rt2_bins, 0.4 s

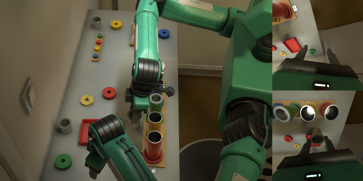R 429 180 195, 17 6 -98, -33 94 0, 49. L 475 399 210, 17 -4 -99, 25 97 0, 71. Camera 267 815 1085, 15 -63 -76, -97 -24 1

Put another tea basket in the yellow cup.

0 84 99 149 129 128 146 147 128 128 128 128 128 128 92
